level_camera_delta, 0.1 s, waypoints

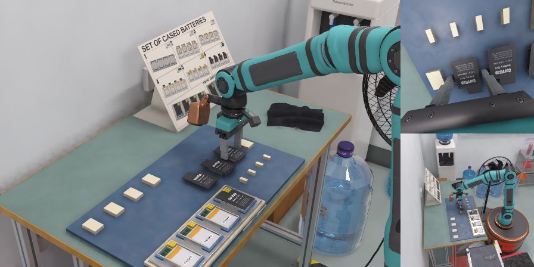R 94 828 1240, 0 100 0, -57 0 -82, 64. Camera 863, 0 53 85, 100 0 0

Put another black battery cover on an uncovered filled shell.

R500500500500499499486
